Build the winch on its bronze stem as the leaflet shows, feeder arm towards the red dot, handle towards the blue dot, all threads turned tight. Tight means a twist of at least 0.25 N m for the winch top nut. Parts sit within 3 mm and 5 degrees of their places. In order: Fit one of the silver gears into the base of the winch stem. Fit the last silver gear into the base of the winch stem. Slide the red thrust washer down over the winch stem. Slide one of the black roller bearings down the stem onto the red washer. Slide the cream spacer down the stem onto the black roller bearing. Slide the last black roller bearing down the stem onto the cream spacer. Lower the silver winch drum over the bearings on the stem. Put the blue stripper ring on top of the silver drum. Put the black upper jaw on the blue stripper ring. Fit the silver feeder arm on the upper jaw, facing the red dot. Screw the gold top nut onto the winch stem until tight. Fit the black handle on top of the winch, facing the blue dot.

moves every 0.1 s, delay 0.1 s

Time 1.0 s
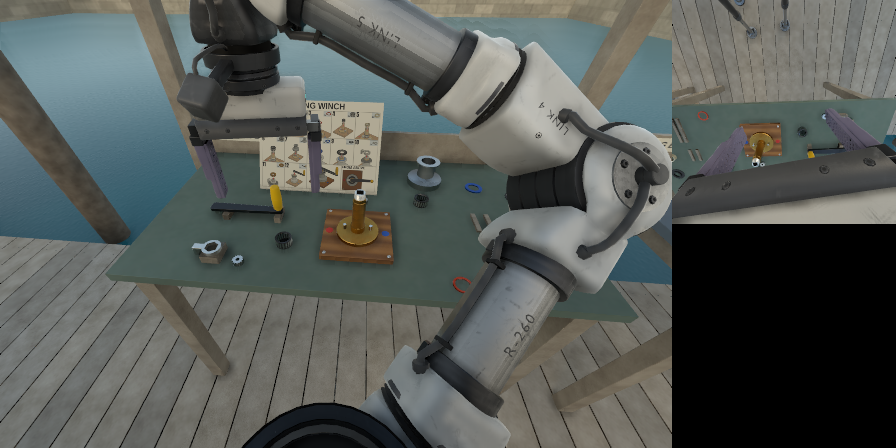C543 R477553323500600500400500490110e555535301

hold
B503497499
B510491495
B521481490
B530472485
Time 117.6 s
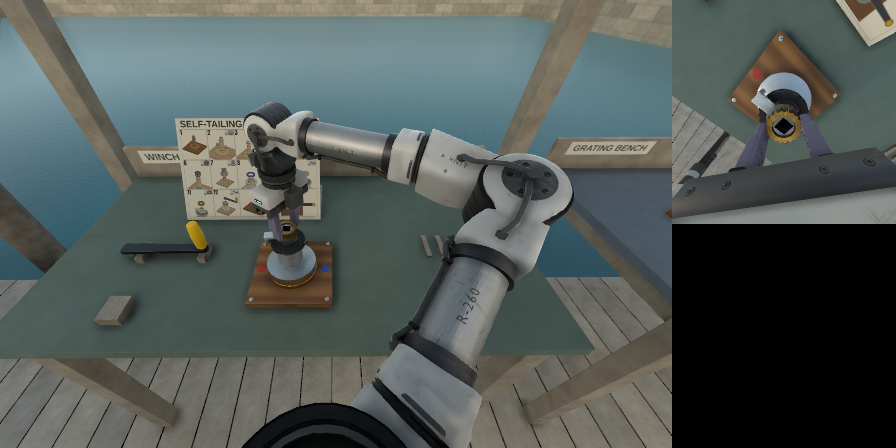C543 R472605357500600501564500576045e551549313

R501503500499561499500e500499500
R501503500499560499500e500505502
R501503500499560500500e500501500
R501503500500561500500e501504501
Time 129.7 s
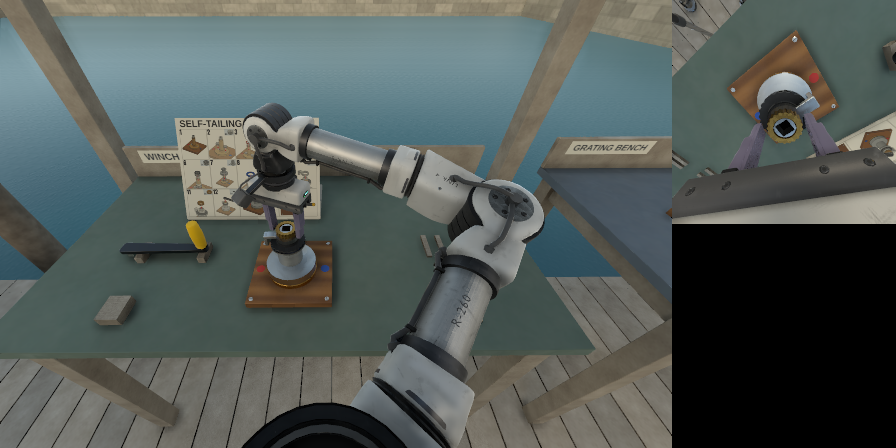C543 R472605357500600500404500528056e552561317

R500500500500444500500
R500499499500447500500
R500500500500465501500
R500500501500486500500
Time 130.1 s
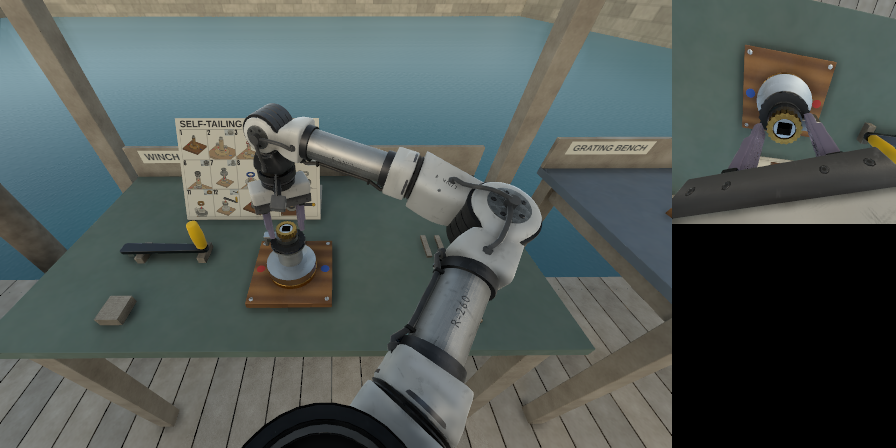C543 R472605357500600500412500453056e552563317

R500500500
R500500500500500500500
hold
R500500500
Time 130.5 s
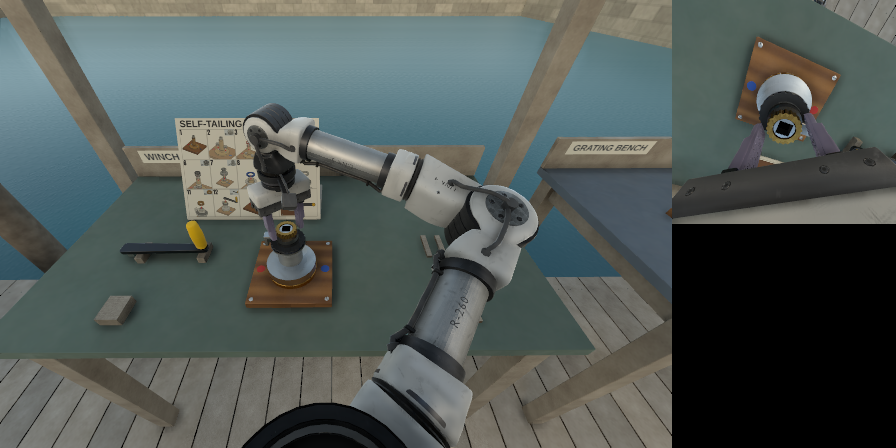C543 R472605357500600500418500442056e552563317

R500500500500500500460
R499500500500501500460
R500500500500503500460
R500500500500504500500
R500500500500505500460
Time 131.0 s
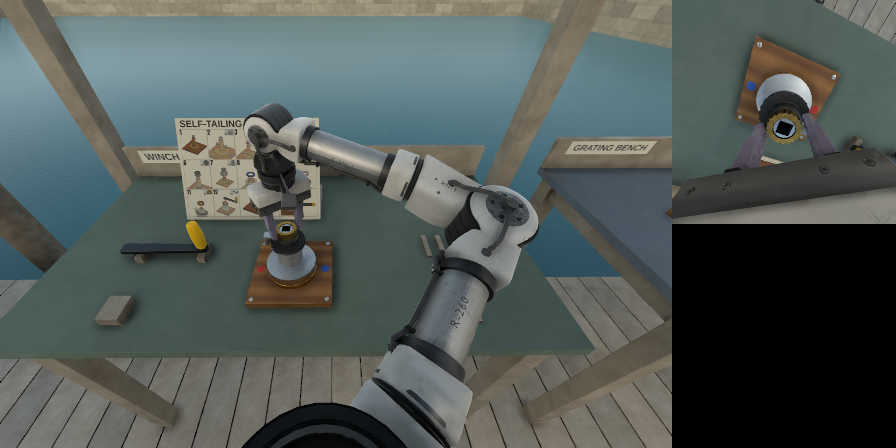C543 R472605357500600500418500443046e552563317

R500500500500508500490
R500500500500515500490
R500500500500532500490
R501500500500548499500e501484495
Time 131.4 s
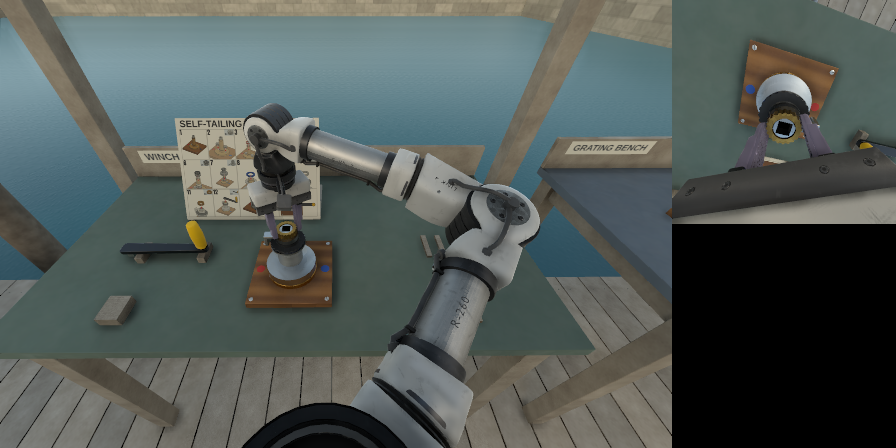C543 R472605357500600500411500454045e552563317

R501500500500557499500
R501500500500559500500
R500500500499560500500
R501500500499560499500
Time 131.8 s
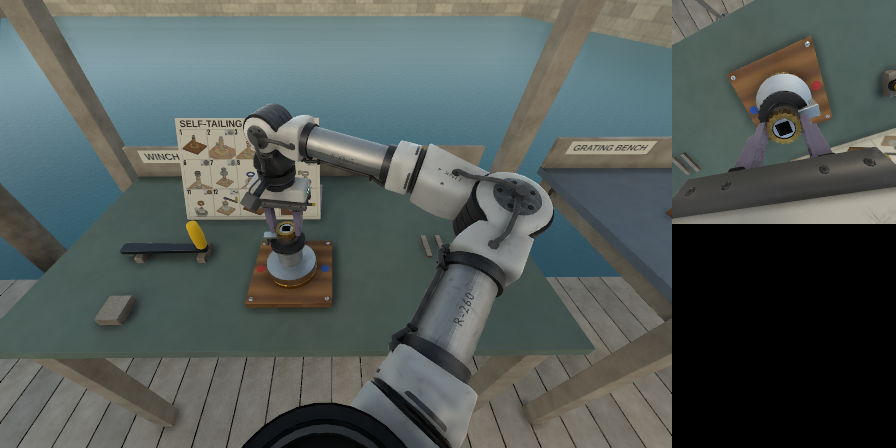C543 R472605357500600500401500515045e552556315

R501500500499560499500
R501500500500559499500
R501500500500559499500e498494499
R501500500499560499500
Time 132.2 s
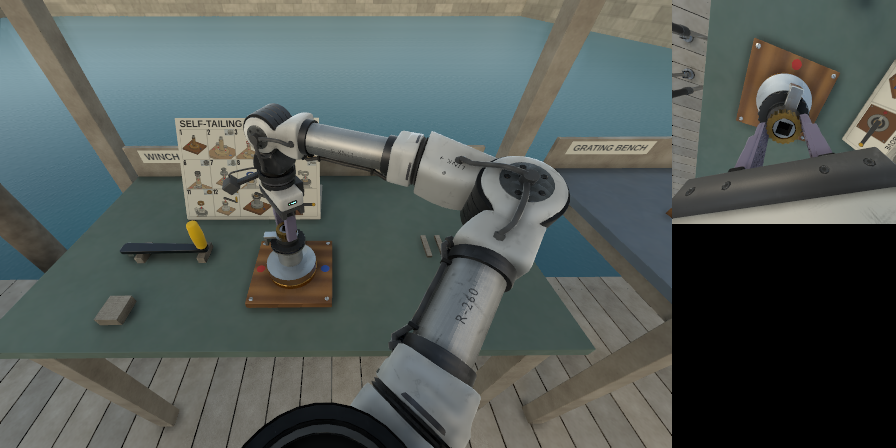C543 R472606357499600500454499589045e551550313

R501500500499560500500e500502501
R501500499499560500500e500503501
R501500499499559500500
R501500499499559500500e499501501
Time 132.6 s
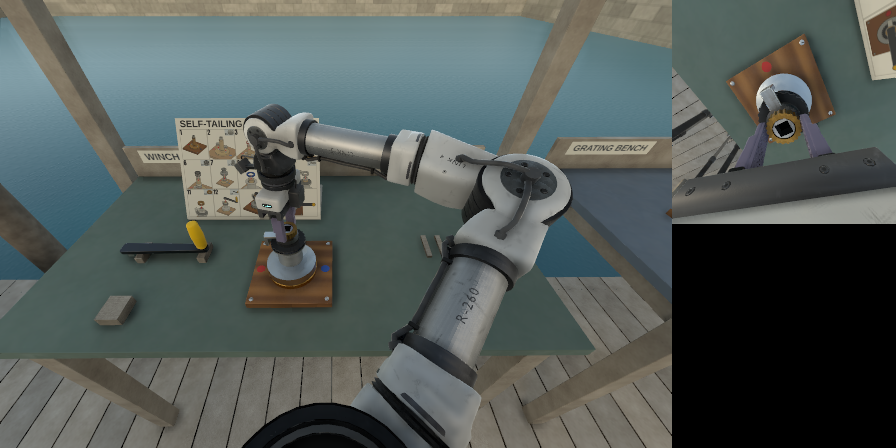C543 R472606357500600501535499594045e551550313

R501500499499560500500e499501501
R501500499499560500500e500504502
R501500499499559500500e500502501
R500500499499559500500
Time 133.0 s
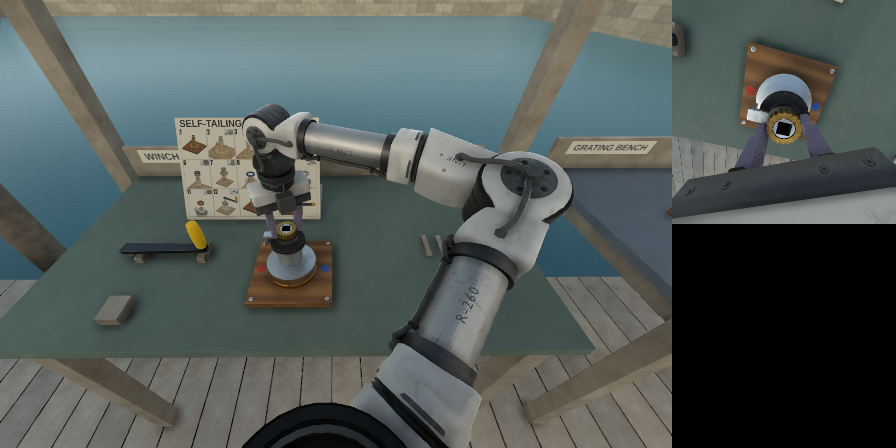C543 R472606357500600501593499537045e551549313

R500500499499560501500e500501500
R500500499499560501500e501501500
R500500499499559501500e501504501
R500500499499559501500e502503500
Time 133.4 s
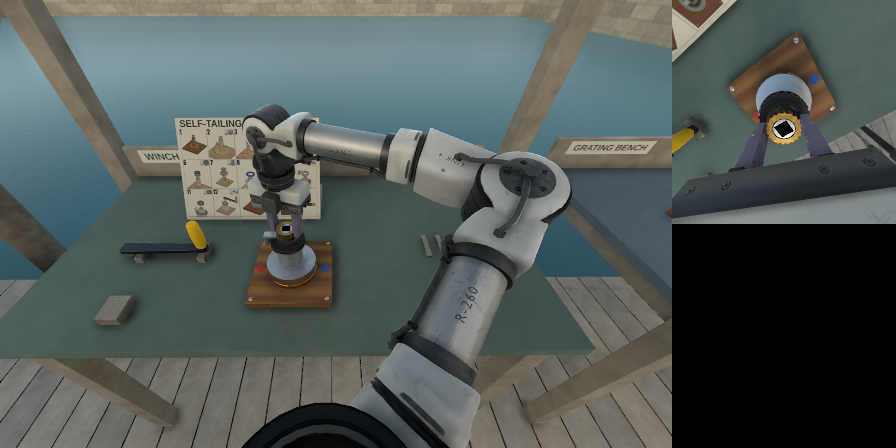C543 R472606357501600500590500456045e551549313

R500500499500560500500
R500500499500558500500e499490496
R500500499500546500500e501501500
R500500499500531500500e502508502
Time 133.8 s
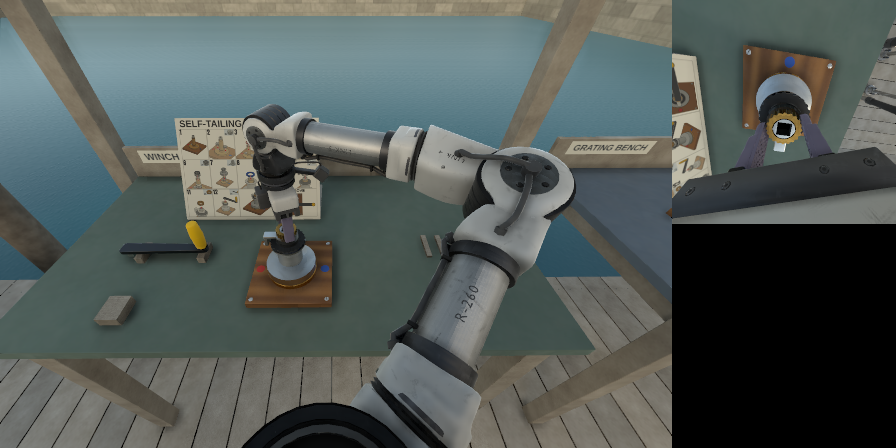C543 R472606357500600500529500404045e550547312

R500500499500516500500
hold
R500500500500501500500
hold
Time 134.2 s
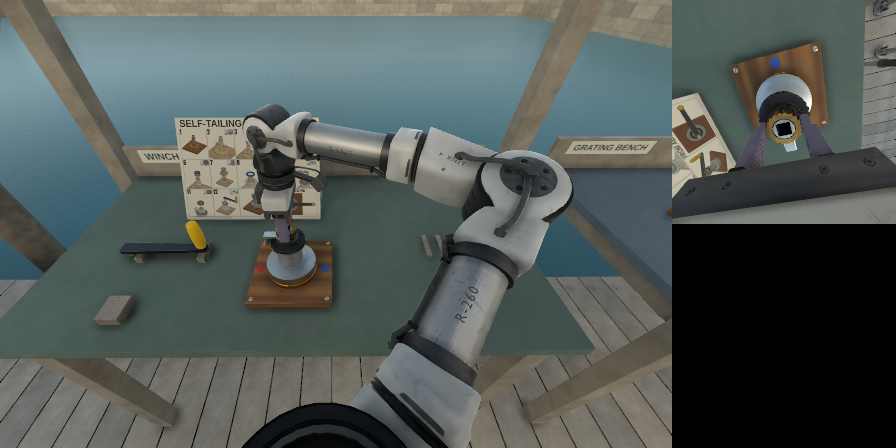C543 R472606357500600500499500400045e551549313

R500500500500500500511
R500500499500498500500
R500500499500497500500
R500500500500496500500
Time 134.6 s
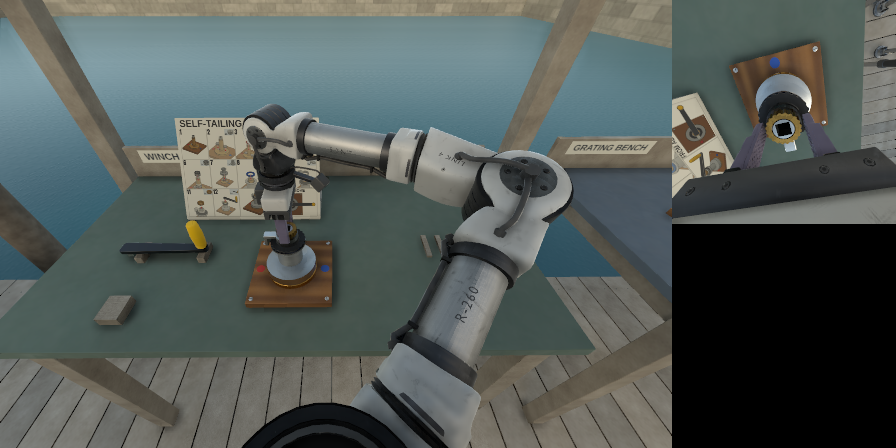C543 R472606357500600500501500400056e551549313

R500500501500495500500
R500500500500492500500
R500500500500485500500
R500500500500469500500
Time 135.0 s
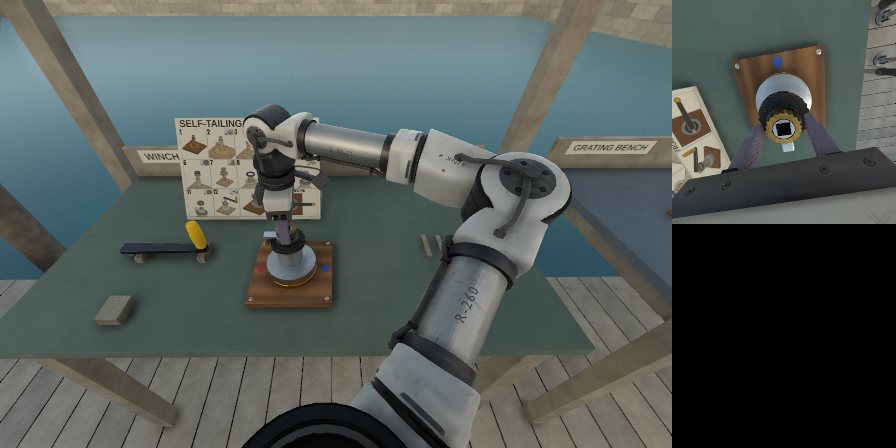C543 R472606357500600500510500400056e551549313

R500500500500454500500
R500500500500446501500
R500500500500444500500
R500501500500443500500e502518505
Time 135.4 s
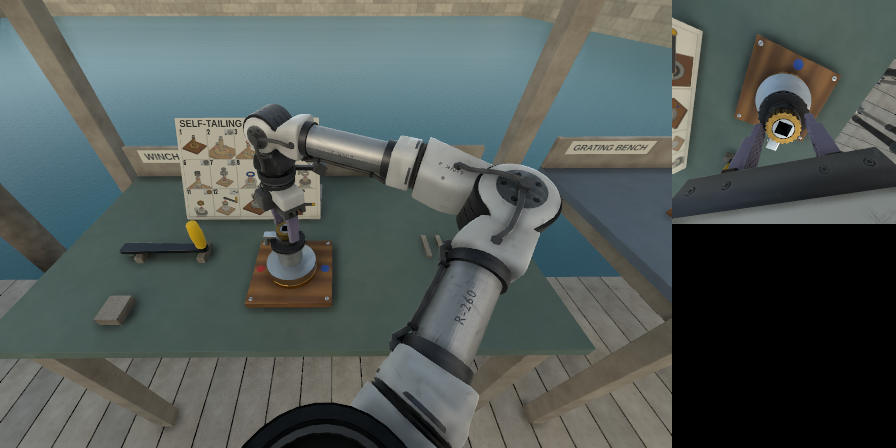C543 R472606357500600500567500426056e551554314

R500500500500443500500
R500500500500443500500
R500500500500443500500
R500500500500443500500e499505502
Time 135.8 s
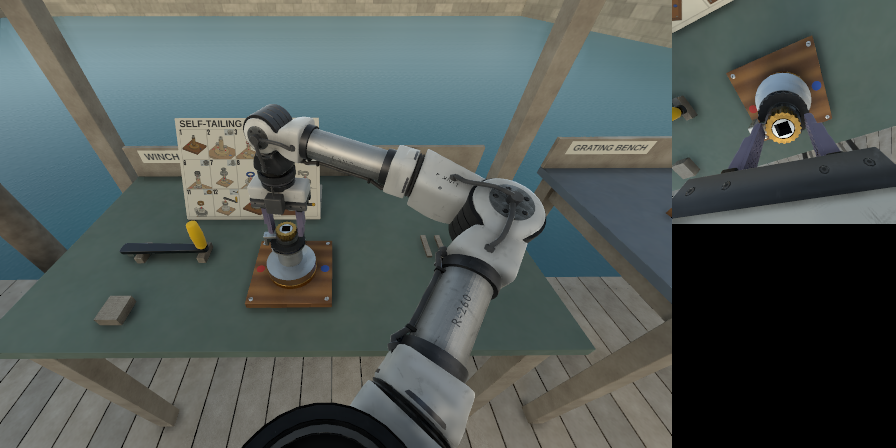C543 R472606357500600500599500487056e552560316

R500500500500444500500e501498499
R500500500500444500500
R500500500500443501500e501503500
R500501500500443501500e501497498
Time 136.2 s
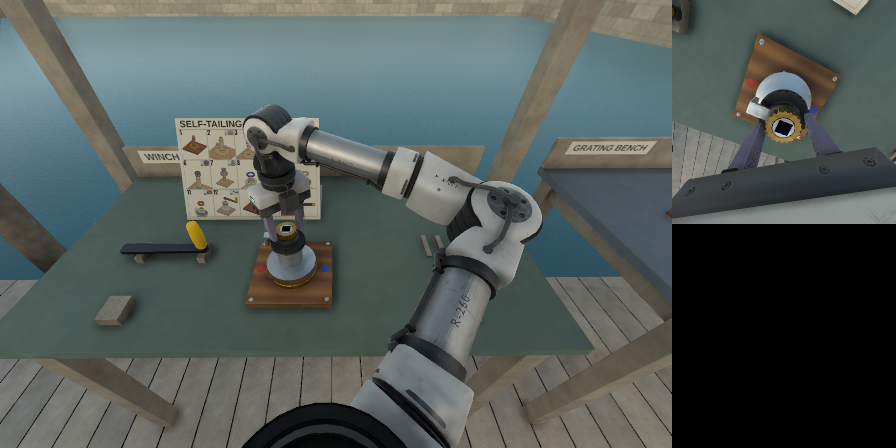C543 R472606357501600500579500561056e551562317

R500500500500443500500
R500500500500443500500
R499500500500443500500e501501500
R500500500500444500500e501494498
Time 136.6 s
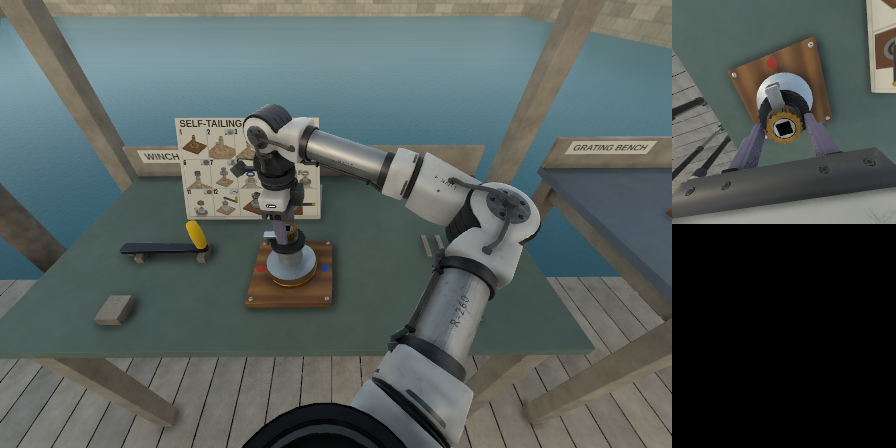C543 R472606357500600500501500600056e551562317

R500499500500444500500
R500500500500443501500e501503500
R500501500500443501500e501496498
R501500500500443500500
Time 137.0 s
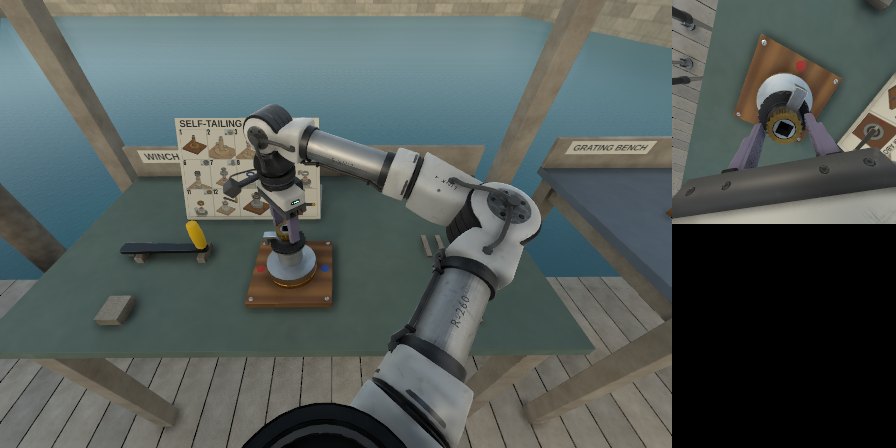C543 R472606357500600500429500571056e552562317

R500500500500443500500
R500500500500443500500e499501501
R500500500500444500500e499493499
R500499500501444500500
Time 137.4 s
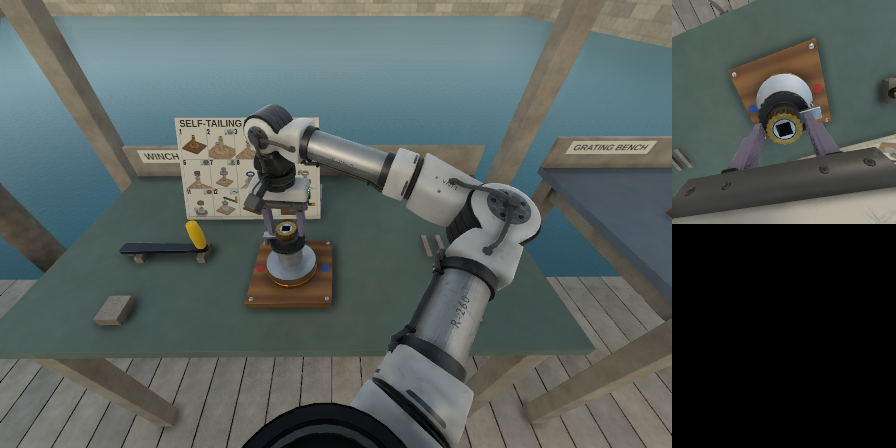C543 R472606357500600500400500499056e552562317

R500500500500447500500
R500501500500465500500
R500500500500486500500
hold
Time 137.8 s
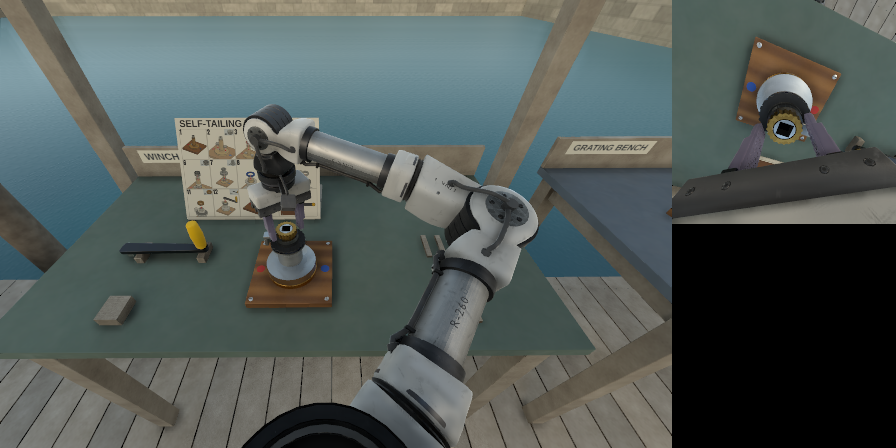C543 R472606357500600500418500442056e551564317

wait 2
R500500500500500500500
R500500500500501500460
R500500500500502500460
R500500500500503500460
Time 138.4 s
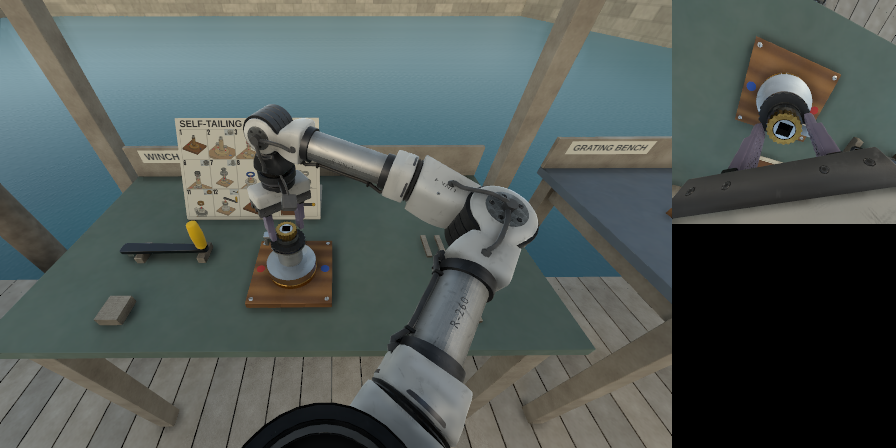C543 R472606357500600500418500443056e552564317

R500500500500504500500
R500500500500506500500
R500500500500510500460
R500500501500523500490
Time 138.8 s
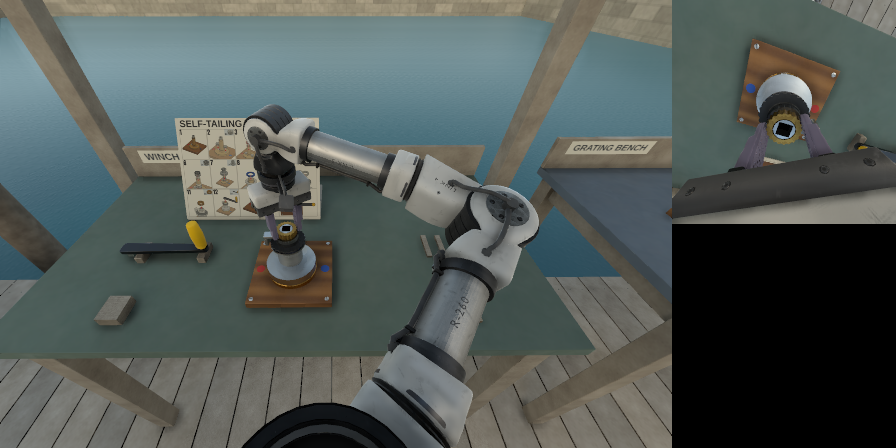C543 R472606357500600500415500447045e552563317

R500500501500541500490
R500500501500554500490
R500500501500559500500
R500500501500560500500
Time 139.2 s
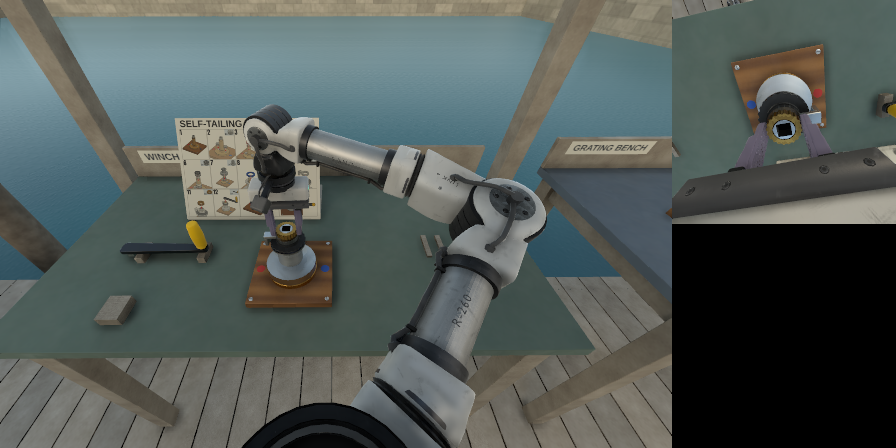C543 R472606357500600500400500505045e552560316

R501500501500560500500
R501500501500560500500
R501500500500560500500
R501500500500560500500
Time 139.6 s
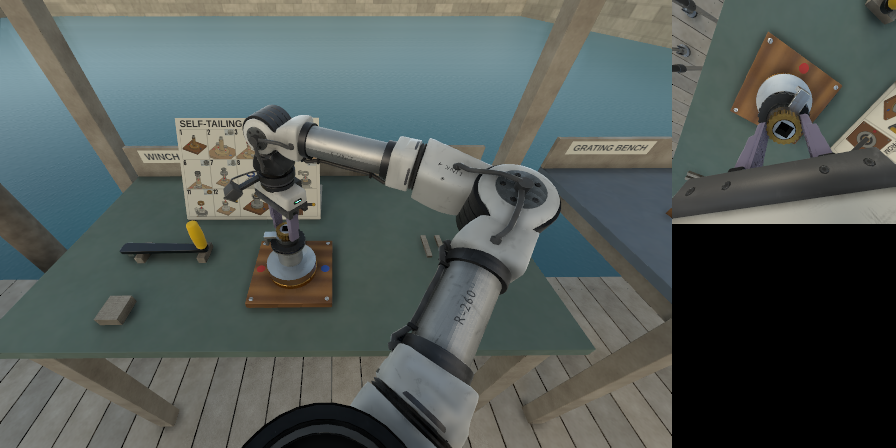C543 R472606357500600500436500577045e552554314

R501500500499560500500e499491497
R501500500499560500500e499496499
R501500500499560500500e500500500
R502500499499559500500e501502500
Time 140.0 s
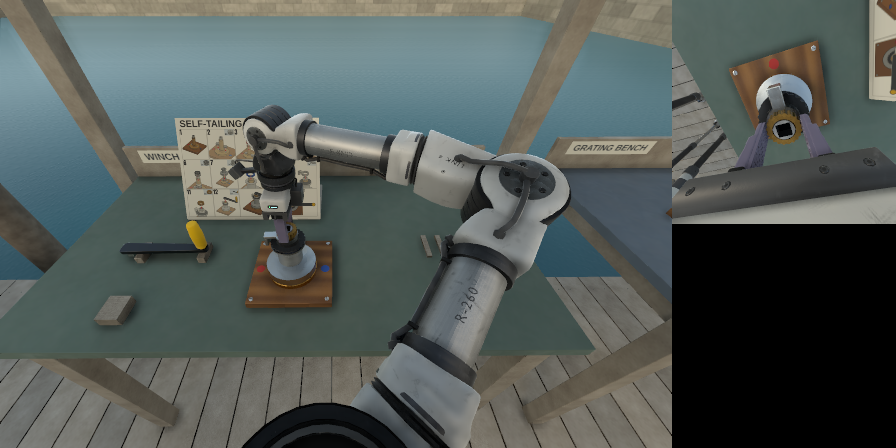C543 R472606357500600500515500599045e551550313

R501500499499559500500
R501500499499560500500e500500500
R501500499499560500500e499501501
R501500499499560500500e500503501
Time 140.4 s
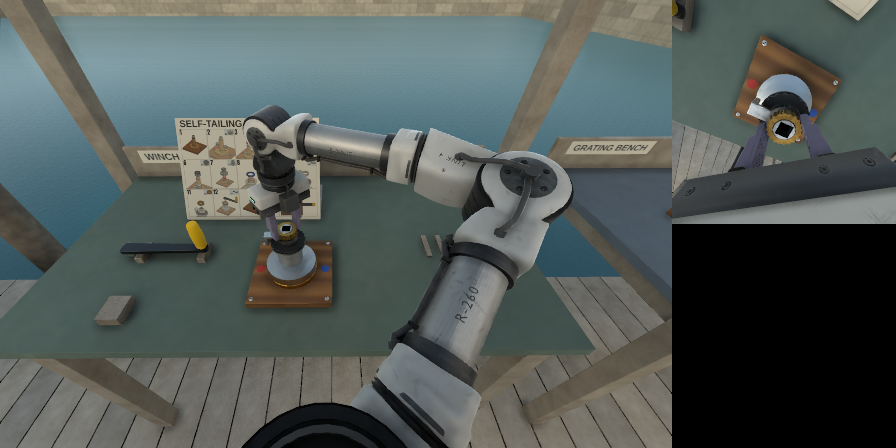C543 R472606357500600501583500556045e551549313

R501500498499560500500e501503501
R501500498499559500500
R501500498499559500500e500500500
R500500498499560501500e500501500
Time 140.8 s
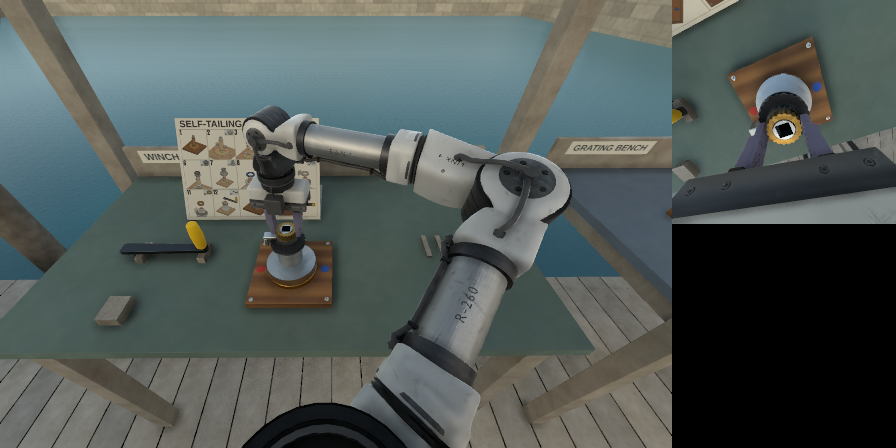C543 R472606357501600501597500476045e551549313

R500500498499560501500e501503500
R500500499499559501500e501504501
R500500499499559501500
R500500499500552500500
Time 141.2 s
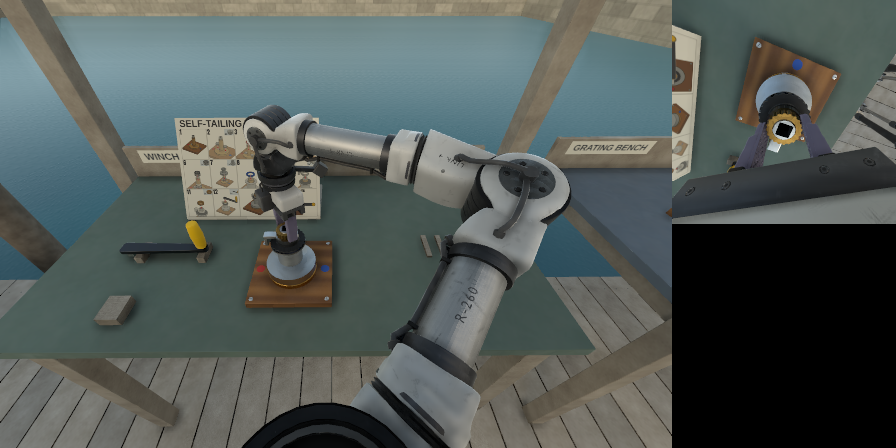C543 R472606357500600500547500412045e551549313

R499500499500539500500
R499500499500524500500
R499500499500511500500
hold
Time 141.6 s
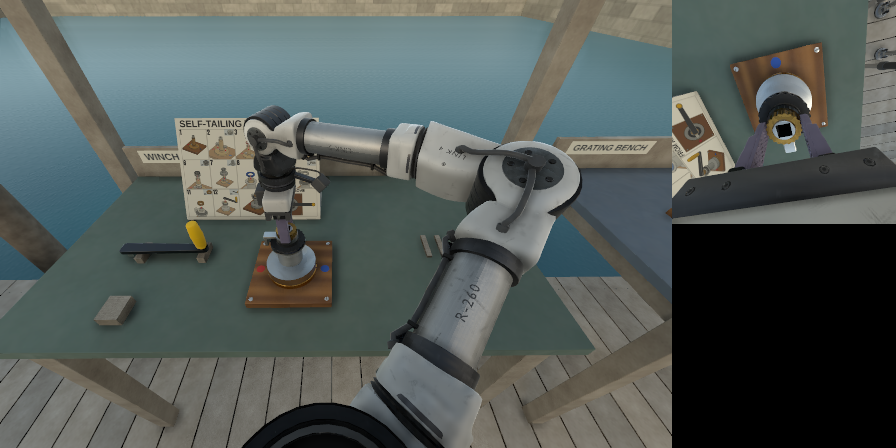C543 R472606357500600500500500400045e550545311

hold
R499500500500498500511
R499500500500496500500
R499500500500495500500e501506502
R499500499500495500500
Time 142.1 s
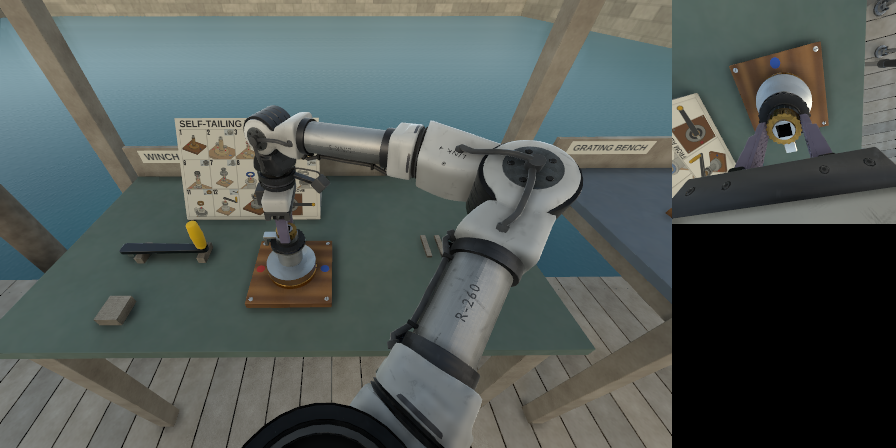C543 R472606357500600500501500400045e550545311

R500500500500491500500
R500500500500485500500
R500500500500468500500
R500500500500452500500
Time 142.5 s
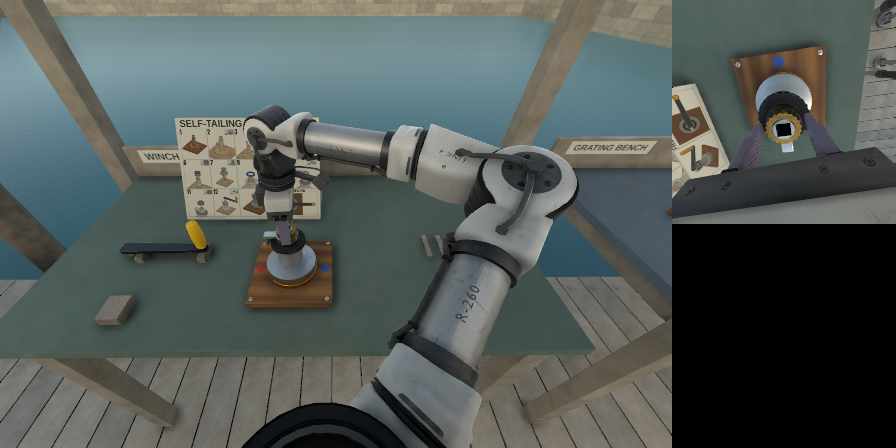C543 R472606357500600500513500401056e551547312

R500500500500443500500
R500500500500442500500
R500500500500442500500
R501500500500441500500
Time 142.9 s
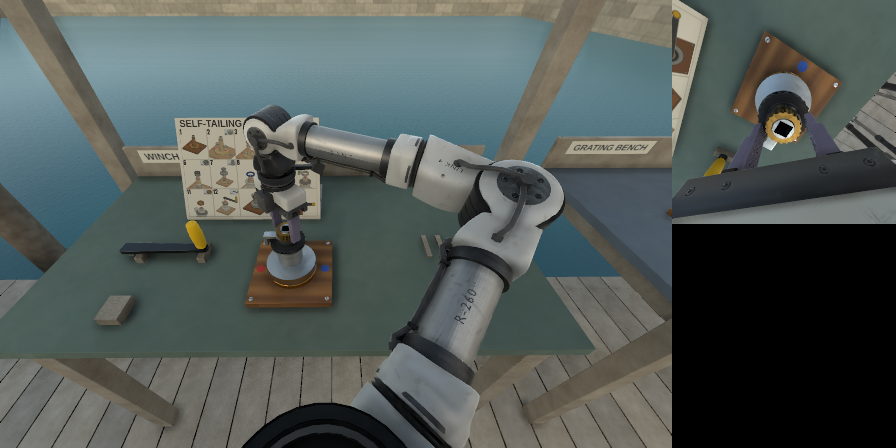C543 R472606357500600500576500435056e551553314

R501500500500441500500
R500500500500441500500
R500500500500442500500e500517505
R500501500500442501500
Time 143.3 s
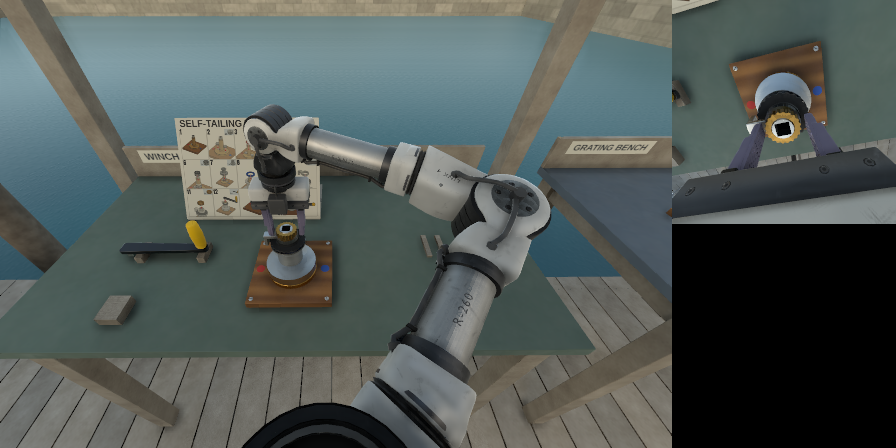C543 R472606357500600500599500512056e552559316

R500500500500441501500e500500500
R500500500500441500500
R500499500501441500500
R499501500500441500500e501502500
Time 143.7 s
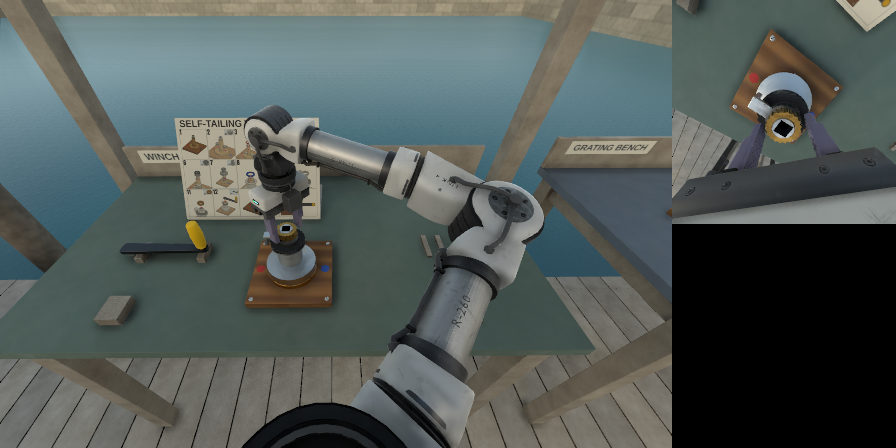C543 R472606357500600500559500581056e552561316

R500501501500441500500e501494498
R500500500500442500500
R500500500500442500500
R500500500500441500500e499498500
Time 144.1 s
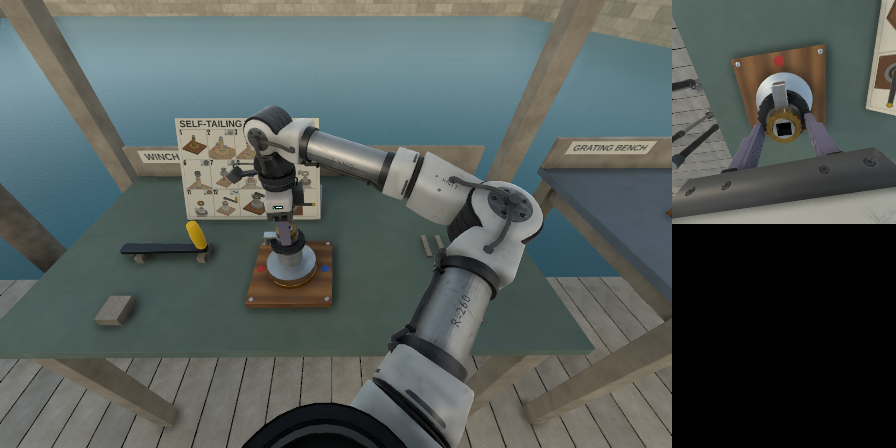C543 R472606357500600500481500598056e552562317

R500500500500441500500e501495498
R500499500500441501500
R500500500500441501500e500501500
R500500501500441500500e500495499
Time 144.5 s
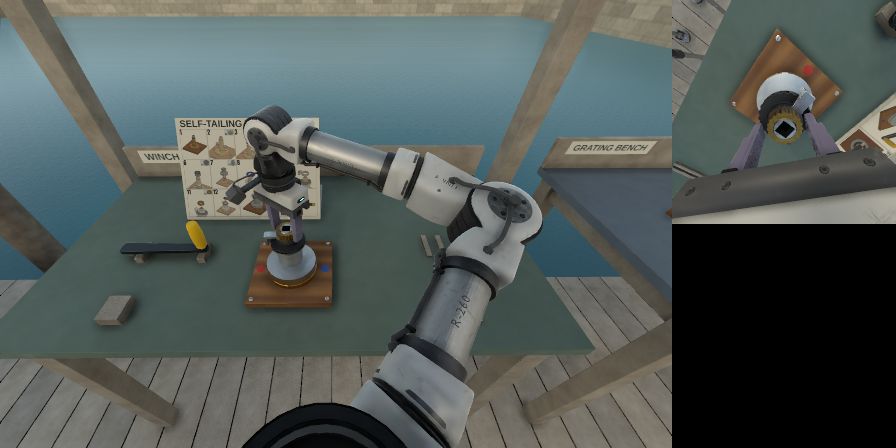C543 R472606357500600500415500552056e552562317

R500500500500442500500
R500500499500442500500
R500501500500441500500
R500500500500445500500
